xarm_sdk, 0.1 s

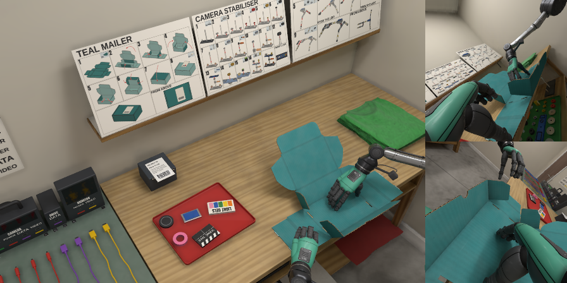R 506 -51 857, 2 0 -100, 1 100 0, 96, tips 15 -12 123, 21 106 124, 4 107 125, -13 107 122, -28 104 102. L 418 242 910, 45 -51 -74, -41 62 -67, 75, tips 15 -2 127, 21 -91 125, 4 -93 125, -12 -91 122, -27 -94 107. Base. Camera -29 888 2019, 63 -40 -66, -55 -83 -2
right.set_servo_cartesian([505.9, -50.7, 856.8, -180.0, 0.9, 179.2])
right.set_gripper_position(850)
right.move_thumb(15.1, -11.9, 123.1)
right.move_index(21.1, 106.0, 124.1)
right.move_middle(3.9, 106.5, 125.1)
right.move_ring(-12.5, 106.7, 121.6)
right.move_little(-28.1, 104.4, 102.2)
left.set_servo_cartesian([418.1, 242.1, 909.5, -137.7, 4.1, -143.1])
left.set_gripper_position(663)
left.move_thumb(15.4, -2.2, 126.7)
left.move_index(20.6, -91.5, 125.4)
left.move_middle(4.2, -92.7, 125.2)
left.move_ring(-12.4, -91.3, 121.7)
left.move_little(-27.0, -94.4, 107.2)
base.move(0.0, 0.0, 0.0)

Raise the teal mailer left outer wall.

right.set_servo_cartesian([503.1, -52.4, 849.5, -178.2, 0.2, 179.6])
right.move_thumb(15.1, -11.8, 123.0)
right.move_index(21.1, 105.6, 124.2)
right.move_middle(7.0, 102.7, 126.9)
right.move_ring(-12.6, 106.7, 121.6)
left.set_servo_cartesian([416.5, 240.2, 890.9, -135.5, 3.8, -141.4])
left.set_gripper_position(557)
left.move_thumb(15.3, -3.4, 124.8)
left.move_index(20.6, -79.7, 125.5)
left.move_middle(4.2, -80.5, 125.2)
left.move_ring(-12.4, -79.2, 121.7)
left.move_little(-27.0, -83.2, 109.3)
base.move(-0.1, 0.0, 0.0)
